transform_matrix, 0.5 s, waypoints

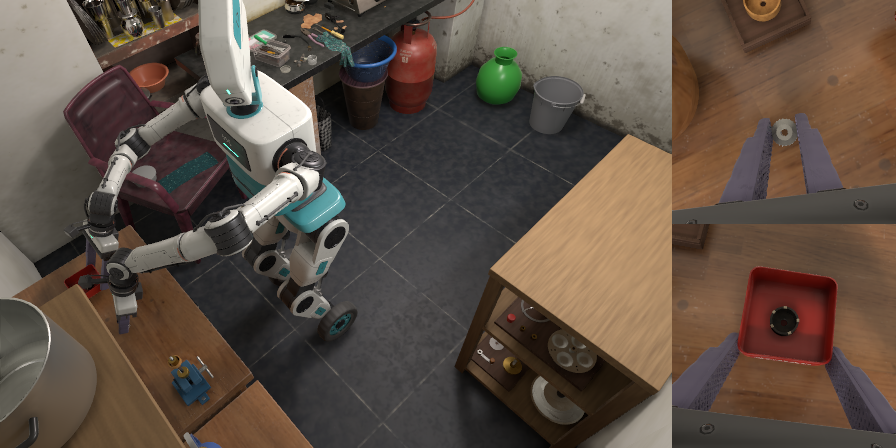R 636 -73 893, 48 2 -88, 4 -100 0, 90. L 647 132 893, 37 -11 -92, -27 -96 0, 25. Base. Camera 516 990 2040, -36 -50 -79, -77 64 -5
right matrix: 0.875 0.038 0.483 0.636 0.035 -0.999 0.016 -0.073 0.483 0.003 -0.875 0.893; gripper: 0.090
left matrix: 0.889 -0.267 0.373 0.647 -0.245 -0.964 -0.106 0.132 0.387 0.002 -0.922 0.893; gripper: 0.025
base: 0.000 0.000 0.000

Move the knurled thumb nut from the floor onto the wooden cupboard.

right matrix: 0.873 0.048 0.486 0.638 0.042 -0.999 0.022 -0.071 0.486 0.002 -0.874 0.869; gripper: 0.087
left matrix: 0.887 -0.272 0.374 0.648 -0.250 -0.962 -0.108 0.131 0.390 0.002 -0.921 0.867; gripper: 0.000
